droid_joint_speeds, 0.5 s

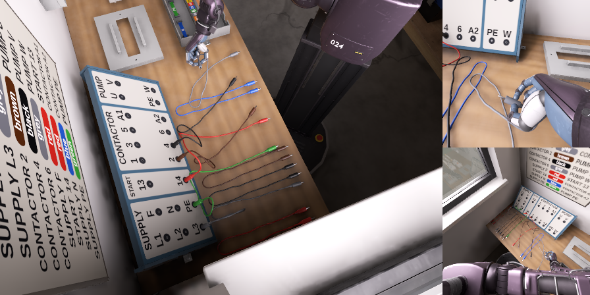R joints 4 107 -92 120 -62 -37 -142, 192 -424 41, 30 48 -82, 54 -80 -27, 1, tips 14 29 90, 18 48 92, 6 37 55, -8 33 50, -18 33 45. Torso joints 743. Base. Camera 760 -109 958, -32 -11 -94, -43 90 4

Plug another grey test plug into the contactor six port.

[0.40, 0.21, 0.07, -0.01, -0.37, 0.88, 1.08, 1.00, 0.005, 0.021, -0.018, 0.005, -0.019, -0.021, 0.000, 0.002, -0.005, 0.000, 0.002, -0.004, 0.000, 0.001, -0.002, 0.000, 0.000, 0.000, 0.000]
